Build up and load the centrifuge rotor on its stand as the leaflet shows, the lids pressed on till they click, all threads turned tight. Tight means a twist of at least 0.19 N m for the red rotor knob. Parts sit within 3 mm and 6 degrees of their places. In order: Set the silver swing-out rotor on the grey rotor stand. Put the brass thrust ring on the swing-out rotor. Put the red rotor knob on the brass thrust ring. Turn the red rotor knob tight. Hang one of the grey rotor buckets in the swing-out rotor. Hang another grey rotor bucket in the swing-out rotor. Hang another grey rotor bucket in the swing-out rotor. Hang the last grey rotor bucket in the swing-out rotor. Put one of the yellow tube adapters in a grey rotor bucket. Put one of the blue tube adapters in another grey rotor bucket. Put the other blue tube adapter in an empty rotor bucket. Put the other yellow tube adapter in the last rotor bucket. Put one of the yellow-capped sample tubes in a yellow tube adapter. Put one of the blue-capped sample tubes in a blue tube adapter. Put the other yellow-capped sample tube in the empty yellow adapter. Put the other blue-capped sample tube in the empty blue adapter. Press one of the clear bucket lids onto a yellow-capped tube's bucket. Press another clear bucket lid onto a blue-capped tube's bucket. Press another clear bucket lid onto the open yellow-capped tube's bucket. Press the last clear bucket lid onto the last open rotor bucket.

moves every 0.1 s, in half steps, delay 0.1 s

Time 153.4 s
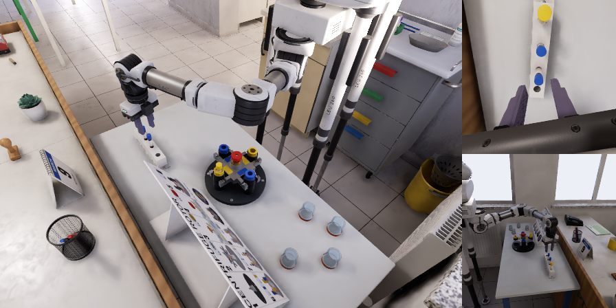C548 R431662422501600500558499581036e514607387

hold
hold
R501514498
R502530496
R501536498
R500532500
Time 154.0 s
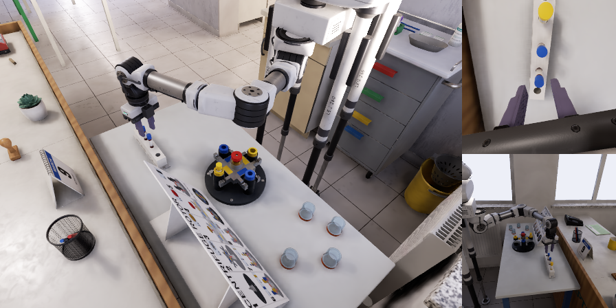C548 R432666421501600500558500581036e514609387

R500526500
R500520500
hold
hold
hold
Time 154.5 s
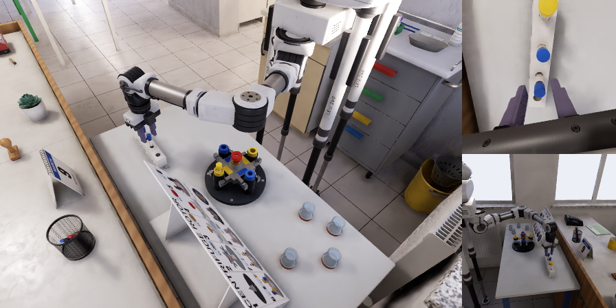C548 R431672421501600500558500581036e514612387

R500500500502500501476
hold
hold
hold
hold
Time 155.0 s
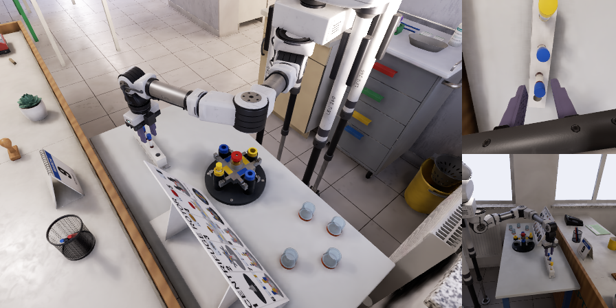C548 R431672421500600501558499581030e515612386

hold
hold
hold
R502486501500500500496
R500460500
R500432500
